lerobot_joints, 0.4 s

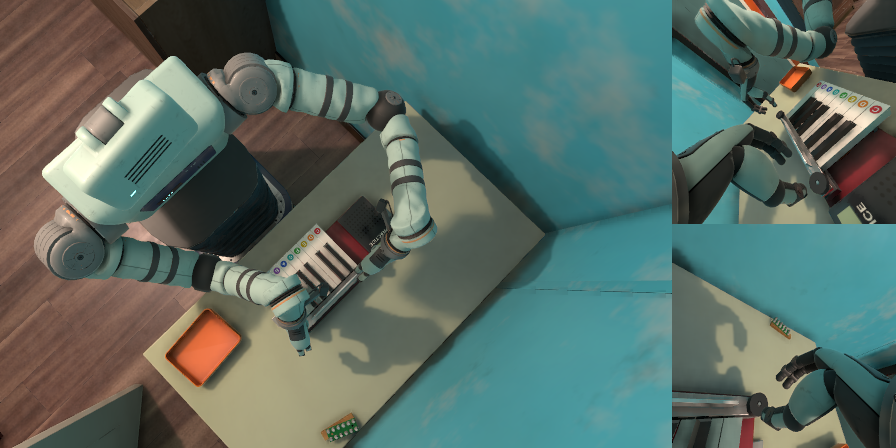R joints 53 -14 -11 99 34 -163 117, 536 -54 105, -4 0 -100, 81 -59 -3, 35, tips 13 16 104, 20 63 105, 5 63 105. L joints 61 54 -29 96 126 -99 -11, 532 170 131, 0 0 -100, -7 100 0, 35, tips 13 -16 105, 20 -63 105, 5 -63 105. Torso joints 164. Base. Camera 499 69 1208, -8 10 -99, 71 71 1
{"right_j1.pos": 53.3, "right_j2.pos": -14.2, "right_j3.pos": -11.5, "right_j4.pos": 99.0, "right_j5.pos": 34.5, "right_j6.pos": -163.1, "right_j7.pos": 116.8, "right_grip.pos": 43, "right_thumb_x.pos": 12.8, "right_thumb_y.pos": 15.8, "right_thumb_z.pos": 104.4, "right_index_x.pos": 19.9, "right_index_y.pos": 63.3, "right_index_z.pos": 105.5, "right_middle_x.pos": 5.2, "right_middle_y.pos": 62.9, "right_middle_z.pos": 105.3, "left_j1.pos": 61.5, "left_j2.pos": 53.8, "left_j3.pos": -29.3, "left_j4.pos": 95.8, "left_j5.pos": 125.8, "left_j6.pos": -99.4, "left_j7.pos": -10.7, "left_grip.pos": 43, "left_thumb_x.pos": 12.6, "left_thumb_y.pos": -15.6, "left_thumb_z.pos": 104.6, "left_index_x.pos": 19.9, "left_index_y.pos": -63.3, "left_index_z.pos": 105.4, "left_middle_x.pos": 5.3, "left_middle_y.pos": -62.9, "left_middle_z.pos": 105.3, "t1.pos": 163.7, "forward.pos": 0.0, "left.pos": 0.0, "turn_left.pos": 0.0}

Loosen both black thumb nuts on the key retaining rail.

{"right_j1.pos": 50.9, "right_j2.pos": -8.1, "right_j3.pos": -18.4, "right_j4.pos": 100.0, "right_j5.pos": 41.4, "right_j6.pos": -162.8, "right_j7.pos": 124.6, "right_grip.pos": 44, "right_thumb_x.pos": 12.8, "right_thumb_y.pos": 15.5, "right_thumb_z.pos": 104.5, "right_index_x.pos": 19.8, "right_index_y.pos": 63.2, "right_index_z.pos": 105.1, "right_middle_x.pos": 5.2, "right_middle_y.pos": 63.1, "right_middle_z.pos": 105.4, "left_j1.pos": 57.4, "left_j2.pos": 51.2, "left_j3.pos": -29.2, "left_j4.pos": 94.5, "left_j5.pos": 121.3, "left_j6.pos": -97.1, "left_j7.pos": -14.8, "left_grip.pos": 44, "left_thumb_x.pos": 12.6, "left_thumb_y.pos": -15.3, "left_thumb_z.pos": 104.7, "left_index_x.pos": 19.8, "left_index_y.pos": -63.2, "left_index_z.pos": 105.0, "left_middle_x.pos": 5.3, "left_middle_y.pos": -63.1, "left_middle_z.pos": 105.3, "t1.pos": 162.9, "forward.pos": 0.2, "left.pos": 0.1, "turn_left.pos": 0.0}
